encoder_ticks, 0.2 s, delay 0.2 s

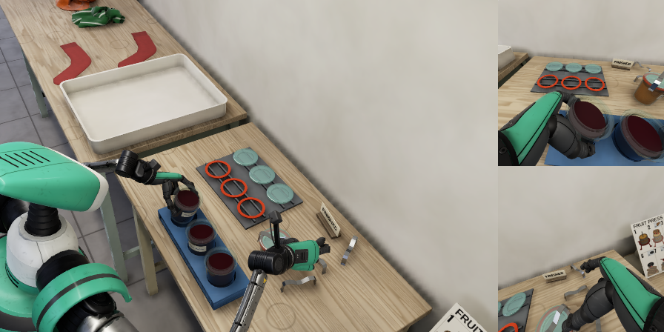R joints 63 76 -37 111 59 -52 93, 631 -313 193, 49 58 -65, 77 -64 0, 96, tips 15 -12 123, 24 105 124, 7 107 125, -10 40 66, -21 39 60. L joints 51 45 -36 134 42 -82 89, 492 58 105, 8 -60 -80, -97 -24 8, 76, tips 13 -4 125, 24 -95 126, 6 -95 126, -10 -41 57, -22 -41 51. Torso joints 157. Base. Camera -8 -814 1186, 48 56 -68, 78 -62 5
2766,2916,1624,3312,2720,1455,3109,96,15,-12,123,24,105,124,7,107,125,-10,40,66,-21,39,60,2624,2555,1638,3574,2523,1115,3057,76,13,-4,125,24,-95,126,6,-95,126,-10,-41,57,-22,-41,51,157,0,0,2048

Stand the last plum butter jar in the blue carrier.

2767,2918,1625,3314,2721,1453,3109,96,15,-12,123,24,106,124,7,107,125,-10,40,67,-21,39,60,2473,2648,1747,3594,2597,1372,3008,61,17,-31,122,23,-83,127,6,-83,125,-10,-43,56,-21,-41,52,156,0,0,2048
